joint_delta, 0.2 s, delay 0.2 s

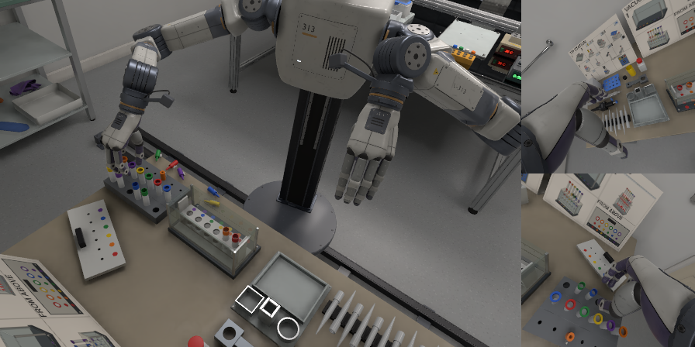R joints 39 60 -35 107 48 -72 49, 579 -338 938, 4 13 -99, 98 -21 1, 28, tips 15 26 124, 24 69 126, 7 68 125, -10 40 66, -22 39 60. L joints 87 43 -61 109 63 -98 57, 565 174 1131, 0 0 -100, -100 0 0, 96, tips 15 12 123, 21 -106 124, 4 -106 125, -13 -107 122, -28 -104 102. Torso joints 689. Camera 1085 157 1593, -68 -20 -71, -37 92 9

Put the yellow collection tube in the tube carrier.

R425593525458539597533501t500500500i500500500m500501500r500500500l500500500 L500500500499500500499500
